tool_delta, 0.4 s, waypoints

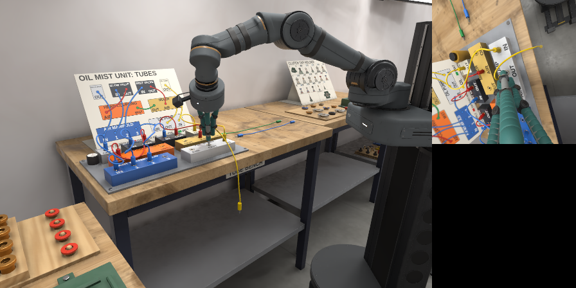R -25 278 901, 0 87 49, 86 25 -44, 15. Base. Camera 1184, 0 33 94, 100 0 0

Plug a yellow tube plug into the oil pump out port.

R497502507500500500486 B500500500
